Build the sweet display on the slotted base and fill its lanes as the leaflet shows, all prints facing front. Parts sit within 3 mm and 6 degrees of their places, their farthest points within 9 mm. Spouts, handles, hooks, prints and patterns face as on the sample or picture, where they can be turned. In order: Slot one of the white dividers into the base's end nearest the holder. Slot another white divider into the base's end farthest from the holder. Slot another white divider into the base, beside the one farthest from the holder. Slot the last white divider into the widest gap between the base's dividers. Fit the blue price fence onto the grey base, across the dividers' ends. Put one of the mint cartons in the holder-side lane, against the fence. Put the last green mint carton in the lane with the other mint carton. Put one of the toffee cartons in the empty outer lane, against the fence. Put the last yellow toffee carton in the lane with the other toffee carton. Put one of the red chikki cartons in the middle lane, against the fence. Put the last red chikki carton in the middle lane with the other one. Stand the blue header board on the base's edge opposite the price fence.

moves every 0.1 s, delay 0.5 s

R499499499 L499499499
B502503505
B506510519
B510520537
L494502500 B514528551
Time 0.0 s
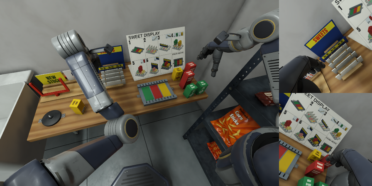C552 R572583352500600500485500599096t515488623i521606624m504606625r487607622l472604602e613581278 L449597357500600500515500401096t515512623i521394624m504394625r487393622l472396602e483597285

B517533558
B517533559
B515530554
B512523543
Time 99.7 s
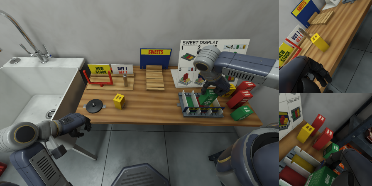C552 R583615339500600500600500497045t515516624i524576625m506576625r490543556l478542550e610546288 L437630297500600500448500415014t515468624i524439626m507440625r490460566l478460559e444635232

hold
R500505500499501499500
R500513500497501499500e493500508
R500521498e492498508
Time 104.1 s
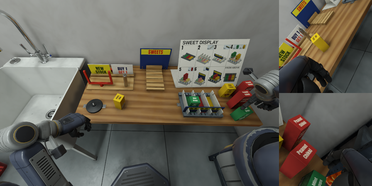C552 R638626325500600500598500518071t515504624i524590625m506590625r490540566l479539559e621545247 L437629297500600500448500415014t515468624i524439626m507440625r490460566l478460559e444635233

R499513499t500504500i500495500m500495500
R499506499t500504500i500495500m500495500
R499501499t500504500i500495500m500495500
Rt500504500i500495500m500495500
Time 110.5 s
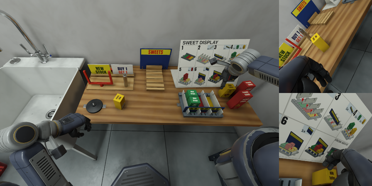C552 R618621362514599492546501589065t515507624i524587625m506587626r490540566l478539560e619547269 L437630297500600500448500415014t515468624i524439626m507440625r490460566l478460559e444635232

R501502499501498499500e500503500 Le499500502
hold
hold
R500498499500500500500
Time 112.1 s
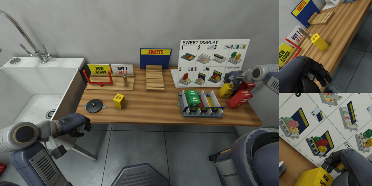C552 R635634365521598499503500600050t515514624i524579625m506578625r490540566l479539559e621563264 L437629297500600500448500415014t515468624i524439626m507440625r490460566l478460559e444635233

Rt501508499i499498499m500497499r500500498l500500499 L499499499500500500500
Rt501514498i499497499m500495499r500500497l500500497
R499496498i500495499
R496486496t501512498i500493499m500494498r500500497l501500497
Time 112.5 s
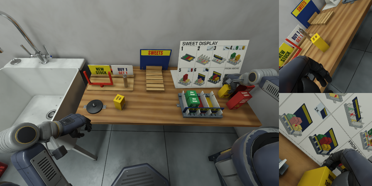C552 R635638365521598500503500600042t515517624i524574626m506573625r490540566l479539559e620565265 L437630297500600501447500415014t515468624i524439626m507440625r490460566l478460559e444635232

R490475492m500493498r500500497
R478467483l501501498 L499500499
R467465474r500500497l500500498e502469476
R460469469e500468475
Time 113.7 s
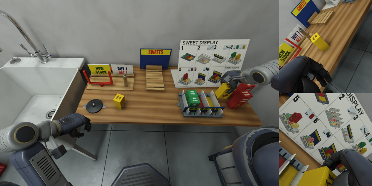C552 R614618350521598500503499600039t515518624i524572625m507572625r491540558l479540553e621545249 L437630297500600500448500415014t515468624i524439626m507440625r490460566l478460559e444635232

hold
R499506498500499499500
R499514497500499498500
R499521497
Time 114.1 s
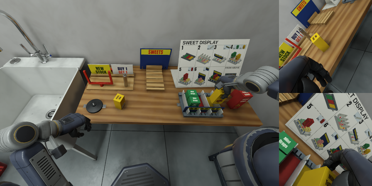C552 R603619342521598500503500600039t515518624i524572625m507572625r490542556l479541552e621544246 L437630297500600500448500415014t515468624i524439626m507440625r490460566l478460559e444635233

R500526496
R500525496e502517502
R499521496
R499514497
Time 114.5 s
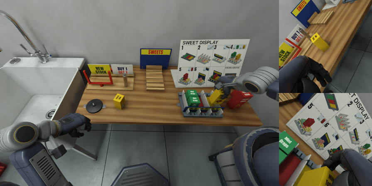C552 R603620341521598499503500600039t515518624i524572625m507572625r490543556l478542551e621545246 L437630297500600500448500415014t515468624i524439626m507440625r490460566l478460559e444635233

R499508498
hold
hold
Rt501509499i499496499m499496499
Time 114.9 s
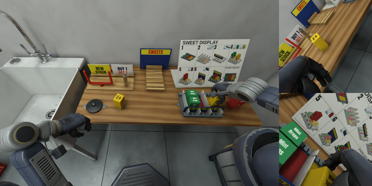C552 R603631340522597499503500600039t515518624i524572625m507572625r490543556l478542551e622553247 L437630297500600500448500415014t515468624i524439626m507440625r490460566l478460559e444635233

Rt500503500i500499500m500498500
Rt500499500i500501500m500501500
R500497499t500498500i500502500m500502500
R500487499t500497500i500503500m500504500
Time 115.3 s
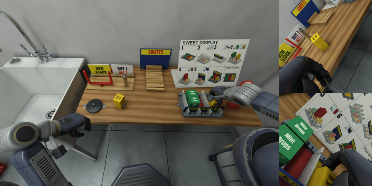C552 R602636340522597500502500600039t515518624i524572625m507572625r490543556l478542551e622557247 L437630297500600500448500415014t515468624i524439626m507440625r490460566l478460559e444635232

R496476499t500496500i500504500m500504500
R480471499500502501500t500489500i500513500m500512500r500498504l500498504
R462472500500503502500t500489500i500514500m500514500r500499503l500499503e498487517
R449482501500504502500t500492500r500498507l501498506e499495529
R443493502500505502500r500500504e497507542
R440498502500505503500r500500504l500500503e495512548
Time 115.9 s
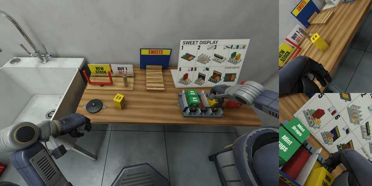C552 R603632340522597500503500600045t515515624i524575625m507575625r490543556l478542551e622555247 L437630297500600500448500415014t515468624i524439626m507440625r490460566l478460559e444635232

R440499501500505503500r500500502l500500502e489513555
R440499501501505503500r500500502l500500502e483513558
R440499501501505503500e476512560
R439500501500505503500r500499501e466513562
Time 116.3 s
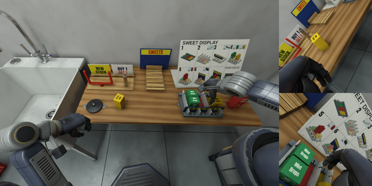C552 R585623340520598499508500600070t514504625i524589626m507589625r490541561l479539556e622550254 L437630297500600500448500415014t515468624i524439626m507440625r490460566l478460559e444635233

R439499502500505503500r500499501e458512560
R440499501501505503500e453511554
R440499501501505503500e448511548
R440500501501504503500e445513541
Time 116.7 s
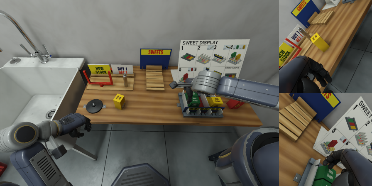C552 R558622342515599498515500599071t514503625i524589625m507590625r490541564l478539559e617555277 L437630297500600500448500415014t515468624i524439626m507440625r490460566l478460559e444635232

R439500501501504503500e442510535
R440499501501505503500e441509528
R440499501501505503500e439509521
R440500500501504503500e440505515 Le499501502
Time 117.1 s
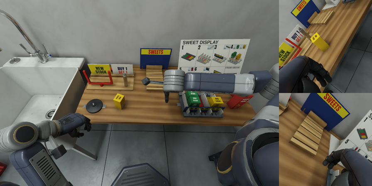C552 R532622343510599498523500597071t514503625i524589625m507590625r490540566l478539559e600560303 L437629297500600500448500415014t515468624i524439626m507440625r490460566l478460559e444635232

R440500500501504503500e442503510
R442500501501505503500e442504504
R446502501501504503500e447505499
R461507500501503503500e463505497
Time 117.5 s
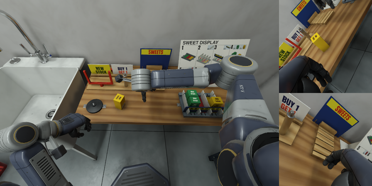C552 R505623344506600498531500595071t514503625i524589625m507590625r490540566l478539559e575566319 L437630297500600500448500415014t515468624i524439626m507440625r490460566l478460559e444635232

R478510499
R491507499501501501500
hold
hold
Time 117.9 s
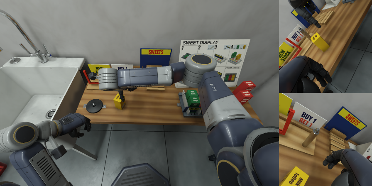C552 R478623345502600499538500593071t515503625i524589625m507590625r490540566l478539559e548567324 L437630297500600500448500415014t515468624i524439626m507440625r490460566l478460559e445635232

hold
hold
hold
R501500500
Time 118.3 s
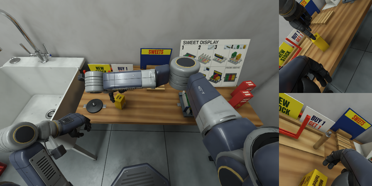C552 R469626345501600500540500591071t515503625i524589625m507590625r490540566l478539559e536569323 L437629297500600500448500415014t515468624i524439626m507440625r490460566l478460559e445635233

R502500500
hold
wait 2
R501506499t500504500i500495500m500495500
R501513499500501500500
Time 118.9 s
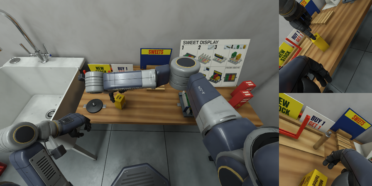C552 R469626345500600500540500592071t515503625i524589625m507590625r490540566l478539559e536569323 L437629297500600500448500415014t515468624i524439626m507440625r490460566l478460559e445635233

R501518499t500504500i500495500m500495500
R501519499t500504500i500495500m500495500
R501517499t500504500i500495500m500495500
R501513499t500504500i500495500m500495500
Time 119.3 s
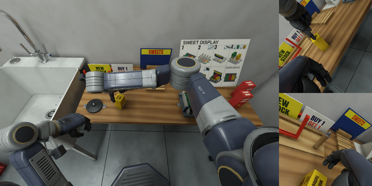C552 R470626346500600500540500592071t515503625i524589625m507590625r490540566l478539559e537569323 L437629297500600500448500415014t515468624i524439626m507440625r490460566l478460559e445635233

R501506499t500504500i500495500m500495500
R500501499t500504500i500495500m500495500
Rt500504500i500495500m500495500
Rt500504500i500495500m500495500
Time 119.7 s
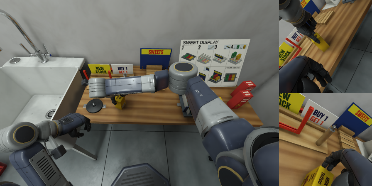C552 R470634345500600500541500591059t515508625i524582625m507583625r490540566l478539559e536574322 L437629297500600500448500415014t515468624i524439626m507440625r490460566l478460559e445635233

Rt500501500i500499500m500499500
Rt501506499i499498499m500498499
Rt501511499i499496499m500497499r500500497l501500497
R501500499t501513498i499495499m500495498
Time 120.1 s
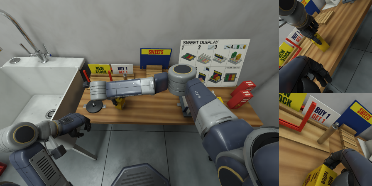C552 R470637345500600500541500591049t515513625i524576626m507577626r490540566l478539559e536576322 L437629297500600500448500415014t515468624i524439626m507440625r490460566l478460559e445635233

R501501499t501511499r500500497
Rt500512498i499493499m499493498r500500497l501500498
R502499500t500512499l501500498e501495501
R506492500500498500500r500500497l500500498
R513484500500495500500i500493499m500494499r500500497l500500498
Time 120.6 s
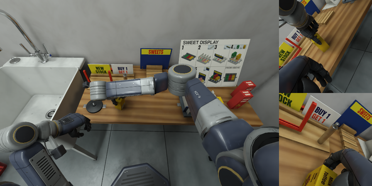C552 R470637345500600500541500591046t515514624i524575625m507575625r490540565l479539559e536576322 L437629297500600500448500415014t515468624i524439626m507440625r490460566l478460559e445635233

R527480501500489500500
R541481502500484500500r500501498l500501498
R550482503500480500500e569483498
R554484502500477500500e576481489
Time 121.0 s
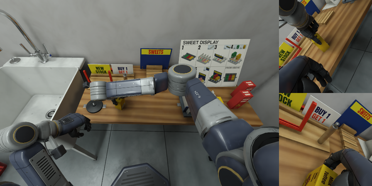C552 R470637345500600500541500591045t515515624i523575625m506575625r490540561l479539555e536575322 L437630297500600500448500415014t515468624i524439626m507440625r490460566l478460559e445635233

R556485502500477500500r499501499l500501499e578484478
R556485502500477500500e577485467
R556485503500477500500e573484457
R556486503500477500500r500501499l500501499e567484449
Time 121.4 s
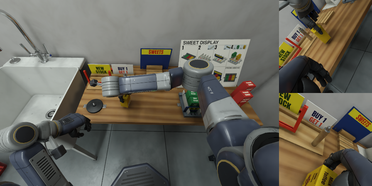C552 R481630346500600500526500597045t515514624i524574625m506575625r491540558l479540553e552571324 L437630297500600500448500415014t515468624i524439626m507440625r490460566l478460559e445635232

R556486503499477500500e557484443 Le499500501
R555486503500477500500e545484442
R551487502500478500500e532482448
R548487503500480500500e522488456
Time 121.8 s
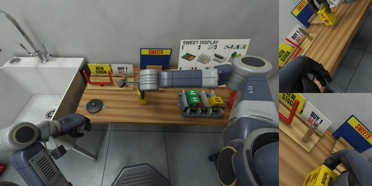C552 R505623347500600500491500600045t515514624i524574625m506575625r490541557l478541552e586563314 L437630297500600500448500415014t515468624i524439626m507440625r490460566l478460559e444635232

R547488503500480500500 Le499499500
R547489502500479500500
R548489501500478499500
R551489501500477499500
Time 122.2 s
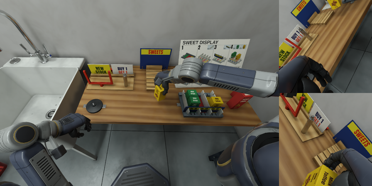C552 R529618348500600500457500590045t515514624i524574625m506575625r490542556l478542551e611556289 L437630297500600500448500415014t515468624i524439626m507440625r490460566l478460559e444635233

R554488502500476500500e501514496
R555488502500476500500e499506503
R554488503500476499500e496502514
R554489503500475499500e494496520
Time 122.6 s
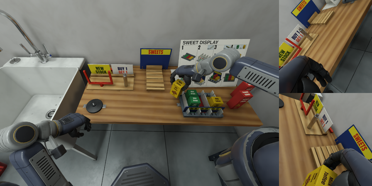C552 R549613350500600500434500576045t515514624i524574625m506575625r490542556l478542551e619556272 L437629297500600500448500415014t515468624i524439626m507440625r490460566l478460559e444635233

R552493502500476499500e492490526 Le500500501
R547501502499479499500e490490528
R537510501499483498500
R519517500500490498500
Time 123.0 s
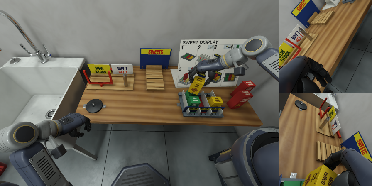C552 R575607351499600501411499545045t515514624i524574625m506575625r490542556l478542551e620563268 L437629297500600500448500415014t515468624i524439626m507440625r490460566l478460559e444635233

R505516500
R500508499
hold
hold
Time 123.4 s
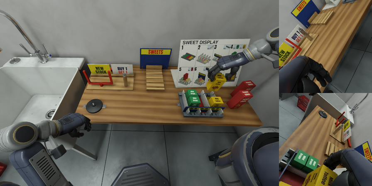C552 R599605352498600501401498512045t515514624i524574625m506575625r490542556l478542551e617561278 L437629297500600500448500415014t515468624i524439626m507440625r490460566l478460559e444635233

hold
hold
hold
R498499499
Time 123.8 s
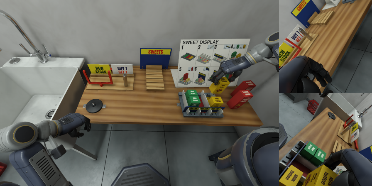C552 R604611352499600501400499503045t515514624i524574625m506575625r490542556l478542551e615563281 L437629297500600500448500415014t515468624i524439626m507440625r490460566l478460559e444635233

R497499499
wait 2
R500505498
R501514497500501500500
R500522496e500511497
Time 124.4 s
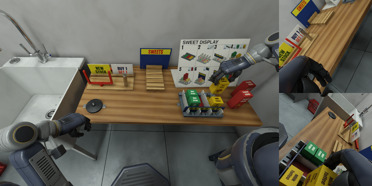C552 R604611352500600501400500503045t515514624i524574625m506575625r490542556l478542551e615563281 L437629297500600500448500415014t515468624i524439626m507440625r490460566l478460559e444635233

R499527496e500511498 Le500498499
R499529496e499514498
R499529497e498515499
R499525497e498512500
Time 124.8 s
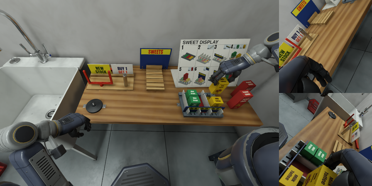C552 R604612352500600501400500503045t515514624i524574625m506575625r490542556l478542551e615564281 L437629297500600500448500415014t515468624i524439626m507440625r490460566l478460559e444635233

R499521497e498510501
R499515498
R499508499
R499503499
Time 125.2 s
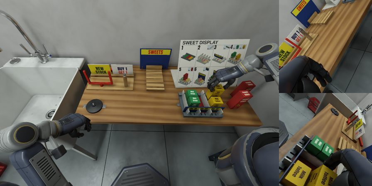C552 R604625351500600500400500504045t515514624i524574625m506575625r490542556l478542551e615570280 L437630297500600500448500415014t515468624i524439626m507440625r490460566l478460559e444635232

hold
hold
Rt500506500i500497500m500497500
R500499499t501500500i500500501m500499500
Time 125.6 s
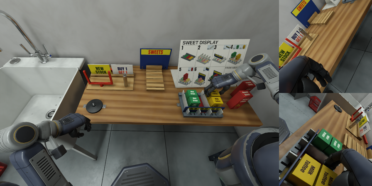C552 R604635350500600500400500504045t515514624i524574625m506575625r490542556l478542551e614574280 L437630297500600500448500415014t515468624i524439626m507440625r490460566l478460559e444635232

Rt500499500i500502500m500502500
R499497499t500497500i500503500m500503500
R499489499t500496500i500504500m500504500
R501478498500502500500t500493500i500509500m500509500r500499502l500499501
R507470497500509500500t500495500i500509500m500509500r500497503l501497503
R514467496500517500500r500499506l500499504e510484483
R521474495500524500500r500499504l500499503e511487476
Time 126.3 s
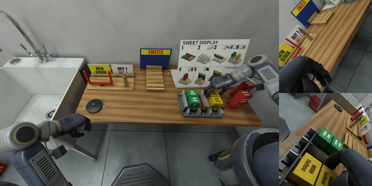C552 R604636351500600500400500504048t515513625i524576626m506576625r490542556l478542551e614575280 L437630297500600500448500415014t515468624i524439626m507440625r490460566l478460559e444635232

R526483494500529500500r500500503l501499505e510493471
R528489494501531500500r500500502e509497470
R528491494501532500500t500501500r500500502l501500504e507498468
R527492494500532500500r500500502l500500502e505497470
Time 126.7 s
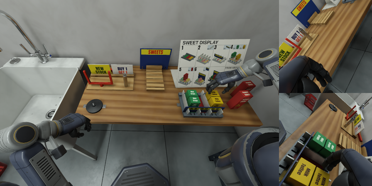C552 R606626350500600500401500514064t515507625i524585626m506585626r490540558l478540553e616572277 L437630297500600500448500415014t515468624i524439626m507440625r490460566l478460559e444635232

R527491494500531500500r500500502e504494474
R527491494500531500500r500500502e503492476
R527492494500531500500
R526494494500530500500
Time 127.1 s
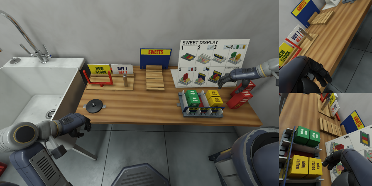C552 R618619348500600500417500555066t515506625i524586626m506587625r490540563l479539558e620567265 L437630297500600500448500415014t515468624i524439626m507440625r490460566l478460559e444635232

R524497494500527500500
R517502496501519500500e500492489
R509506497501511500500e500495494
R503504499500505499500e500500499
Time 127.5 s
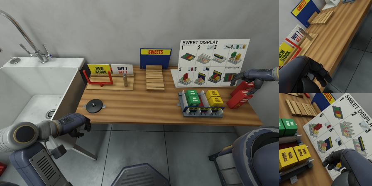C552 R631615346500600500453500588065t515507625i524587626m506587625r490540565l479539560e622565253 L437630297500600500448500415014t515468624i524439626m507440625r490460566l478460559e444635233

R500501499500502499500
hold
hold
R499505498t500503500i500497500m500496500
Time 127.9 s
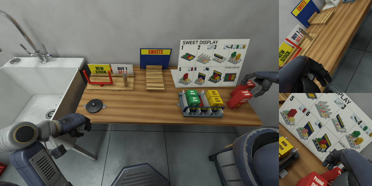C552 R640615344499600500486500599065t515507625i524587626m506587625r490540566l479539560e622562246 L436629297500600500448500415014t515468624i524439626m507440625r490460566l478460559e444635233

R499513499t500504500i500496500m500495500
R499518499m500495500
R499519499t500504500i500496500m500495500
R499516498t500504500i500495500m500495500
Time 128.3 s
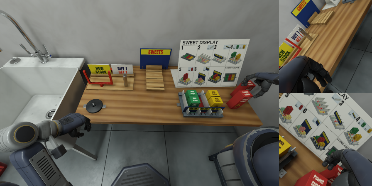C552 R641616344500600500489500599065t515507625i524587626m506587625r490540566l479539560e622562245 L437630297500600500448500415014t515468624i524439626m507440625r490460566l478460559e444635233

R499512499t500504500m500495500
R499506499t500504500i500495500m500495500
R499501499t500504500i500494500m500495500
Rt500504500i500494500m500494500
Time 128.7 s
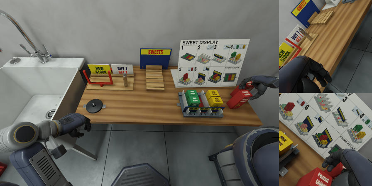C552 R640621344500600500489500599058t515510625i524583626m506582626r490540566l479539560e622565245 L437630297500600500448500415014t515468624i524439626m507440625r490460566l478460559e444635233

Rt500504500i500494500m500494500
Rt500500499i500494500m500500499
Rt500505499i499498499m500498499
Rt501510499i499497499m500497499r500501498l500501498
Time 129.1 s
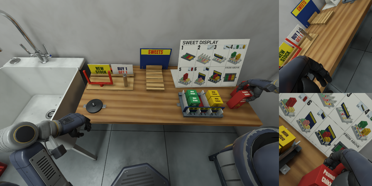C552 R640627344500600500489500599046t515515625i524577626m506576626r490540566l479539560e621569245 L436630297500600500448500415014t515468624i524439626m507440625r490460566l478460559e444635233

R500499499t501514499i499496499m500494499r500500497l501500497
Rt501513498l501500497
R499500499i499493499m500493498r500500497l501501497
R498498499r500500497l501500498
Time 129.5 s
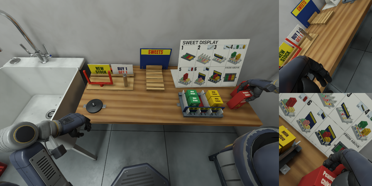C552 R640627344500600500489500599042t515515624i524571626m506572625r490540566l479539560e622569245 L437630297500600500448500415014t515468624i524439626m507440625r490460566l478460559e444635233

R496489498500501500500l500500498e501490498
R491477498r500500497l500500498e501483495
R479463498500501500500e501474492
R468454498500502500500t501513498r500501497l500501498
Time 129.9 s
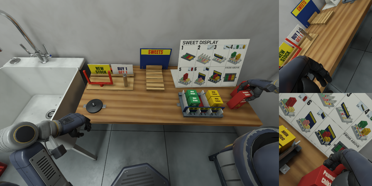C552 R641627344500600500489500599039t515518624i524572626m507572625r490540563l479539557e622569245 L437630297500600500448500415014t515468624i524439626m507440625r490460566l478460559e444635233

R461453497500503500500
R458455497500503500500e496464493
R454461497500504500500r499501499l500501499
R449469497500504501500e496478498
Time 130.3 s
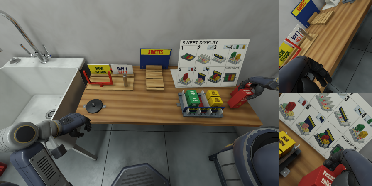C552 R639623343500600500490500599039t515518624i524572626m507572625r490540560l479540554e622565244 L436630297500600500448500415014t515468624i524439626m507440625r490460566l478460559e444635232

R444482496500504501500e499495503
R443496496500504500500r500501499l500501499e500498508
R451512497500504500500
R462524498500503501500
